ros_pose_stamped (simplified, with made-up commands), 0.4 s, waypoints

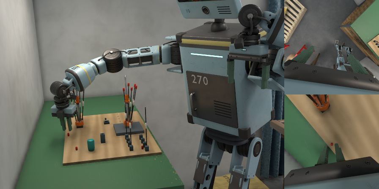R 527 -529 56, -14 -10 -98, -57 82 0, 21. L 322 333 377, 0 0 -100, 0 -100 0, 110. Base. Camera 1262 924 625, -62 -74 -25, -76 65 -4
right_pose: {position: {x: 0.5272, y: -0.5289, z: 0.0565}, orientation: {x: 0.299, y: -0.950, z: 0.026, w: 0.083}}
right_gripper: {position: 0.0213}
left_pose: {position: {x: 0.3222, y: 0.3335, z: 0.3774}, orientation: {x: 1.000, y: 0.000, z: 0.001, w: 0.000}}
left_gripper: {position: 0.1100}
base: {forward: 0.0000, left: 0.0000, turn_left: 0.000}

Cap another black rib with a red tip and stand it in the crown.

right_pose: {position: {x: 0.5227, y: -0.5313, z: 0.0293}, orientation: {x: 0.303, y: -0.949, z: 0.027, w: 0.083}}
base: {forward: -0.0001, left: 0.0000, turn_left: 0.000}
